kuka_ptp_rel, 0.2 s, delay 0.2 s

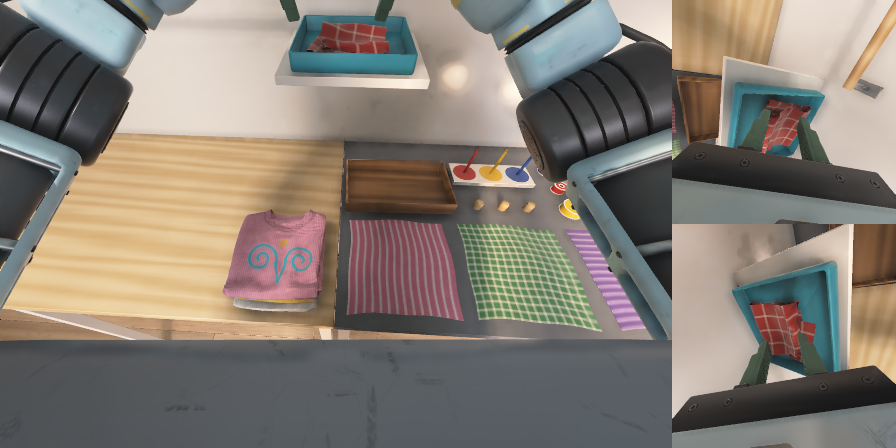R joints 115 3 -41 56 38 -96 -52, 713 -81 424, 61 9 -78, -79 10 -61, 39. L joints 120 4 -51 50 50 -91 -53, 719 75 422, 58 -11 -80, 81 5 58, 39. Torso joints 436. Base. Head 0 55. Camera 170 0 536, 57 0 -82, 0 -100 0

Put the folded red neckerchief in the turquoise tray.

R: PTP_REL {A1 -0.12, A2 3.09, A3 -1.17, A4 2.91, A5 1.51, A6 -0.97, A7 1.67}
L: PTP_REL {A1 0.29, A2 -0.04, A3 0.06, A4 -0.08, A5 0.02, A6 -0.10, A7 -0.04}
SET_torso({t1 -1.2})
SET_base({forward 0.0, left 0.0, turn_left 1.65})
